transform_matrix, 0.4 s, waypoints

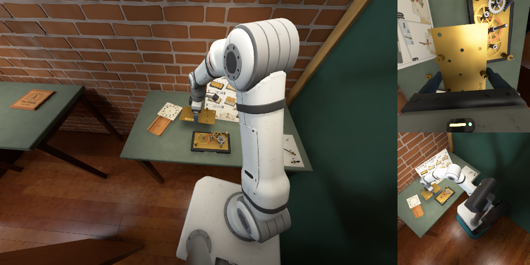R 481 310 133, 0 1 -100, -100 -10 0, 105. Base. Camera -8 169 708, 53 15 -83, 27 -96 0
matrix: 0.097 -0.995 -0.002 0.481 -0.995 -0.097 0.006 0.310 -0.006 0.001 -1.000 0.133; gripper: 0.105
base: 0.000 0.000 0.000

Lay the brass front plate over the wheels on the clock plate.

matrix: 0.191 -0.982 -0.003 0.471 -0.982 -0.191 0.000 0.220 -0.001 0.003 -1.000 0.135; gripper: 0.095
